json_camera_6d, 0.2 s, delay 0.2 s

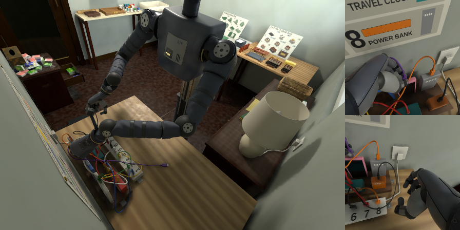R -412 3 899, -3 91 42, -97 7 -23, 15, tips 17 26 106, 17 68 108, 6 43 74, -10 40 66, -21 39 59. L -426 152 743, -49 34 81, 67 -44 59, 0, tips 15 -39 124, 18 -57 125, 7 -45 63, -10 -43 56, -22 -41 51. Base. Camera 856, 12 -68 -72
{"right": {"position": [-0.412, 0.003, 0.899], "rotation": [0.239, 0.411, -0.880, -0.970, 0.069, -0.232], "gripper": 0.015, "thumb": [0.017, 0.026, 0.106], "index": [0.017, 0.068, 0.108], "middle": [0.006, 0.043, 0.074], "ring": [-0.010, 0.040, 0.066], "little": [-0.021, 0.039, 0.059]}, "left": {"position": [-0.426, 0.152, 0.743], "rotation": [-0.557, -0.830, 0.015, 0.674, -0.441, 0.593], "gripper": 0.000, "thumb": [0.015, -0.039, 0.124], "index": [0.018, -0.057, 0.125], "middle": [0.007, -0.045, 0.063], "ring": [-0.010, -0.043, 0.056], "little": [-0.022, -0.041, 0.051]}, "base": [0.000, 0.000, 0.000]}

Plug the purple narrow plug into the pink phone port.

{"right": {"position": [-0.412, 0.004, 0.899], "rotation": [0.238, 0.411, -0.880, -0.971, 0.070, -0.230], "gripper": 0.015, "thumb": [0.017, 0.026, 0.106], "index": [0.017, 0.068, 0.108], "middle": [0.006, 0.044, 0.074], "ring": [-0.010, 0.040, 0.066], "little": [-0.021, 0.039, 0.059]}, "left": {"position": [-0.425, 0.162, 0.751], "rotation": [-0.565, -0.825, 0.017, 0.674, -0.450, 0.585], "gripper": 0.000, "thumb": [0.017, -0.061, 0.115], "index": [0.020, -0.034, 0.115], "middle": [0.007, -0.045, 0.063], "ring": [-0.010, -0.043, 0.056], "little": [-0.021, -0.041, 0.052]}, "base": [0.000, 0.000, 0.000]}
